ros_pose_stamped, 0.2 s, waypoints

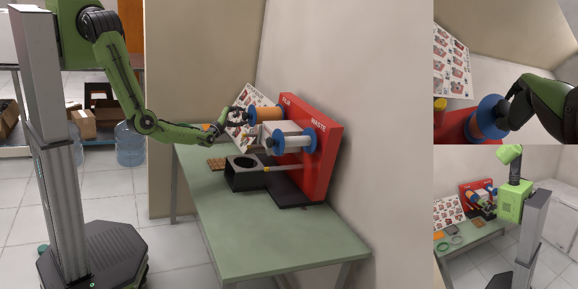R 616 -331 265, 92 -39 1, 28 68 67, 29, tips 15 17 124, 15 77 126, 6 44 74, -10 40 65. Base. Camera -342 -1272 775, 59 68 -44, 78 -62 8
pose: {position: {x: 0.6157, y: -0.3313, z: 0.2650}, orientation: {x: 0.379, y: 0.593, z: 0.120, w: 0.700}}
gripper: {position: 0.0289}
thumb: {thumb_x: 0.0150, thumb_y: 0.0166, thumb_z: 0.1245}
index: {index_x: 0.0148, index_y: 0.0772, index_z: 0.1255}
middle: {middle_x: 0.0059, middle_y: 0.0438, middle_z: 0.0738}
ring: {ring_x: -0.0099, ring_y: 0.0403, ring_z: 0.0653}
base: {forward: 0.0000, left: 0.0000, turn_left: 0.000}

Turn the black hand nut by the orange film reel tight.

pose: {position: {x: 0.6201, y: -0.3345, z: 0.2639}, orientation: {x: 0.358, y: 0.570, z: 0.081, w: 0.735}}
gripper: {position: 0.0338}
thumb: {thumb_x: 0.0150, thumb_y: 0.0132, thumb_z: 0.1244}
index: {index_x: 0.0153, index_y: 0.0806, index_z: 0.1255}
middle: {middle_x: 0.0057, middle_y: 0.0439, middle_z: 0.0740}
ring: {ring_x: -0.0099, ring_y: 0.0404, ring_z: 0.0654}
